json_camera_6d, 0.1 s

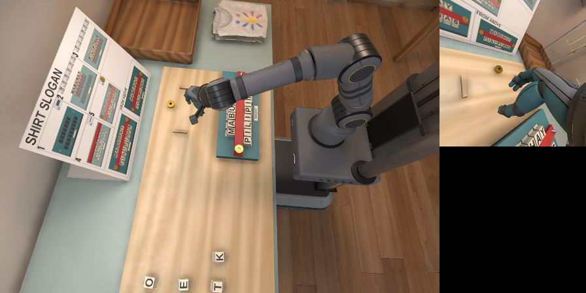R -78 -128 752, -5 38 92, -58 -77 28, 45, tips 12 11 105, 20 68 105, 5 68 105. Base. Camera 739, 7 -37 -93
{"arm": {"position": [-0.078, -0.128, 0.752], "rotation": [-0.816, 0.516, -0.260, -0.575, -0.768, 0.281], "gripper": 0.045, "thumb": [0.012, 0.011, 0.105], "index": [0.020, 0.068, 0.105], "middle": [0.005, 0.068, 0.105]}, "base": [0.000, 0.000, 0.000]}

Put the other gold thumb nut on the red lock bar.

{"arm": {"position": [-0.145, -0.159, 0.776], "rotation": [-0.632, 0.700, -0.333, -0.772, -0.608, 0.188], "gripper": 0.045, "thumb": [0.012, 0.011, 0.105], "index": [0.020, 0.068, 0.105], "middle": [0.005, 0.068, 0.105]}, "base": [0.000, 0.000, 0.000]}
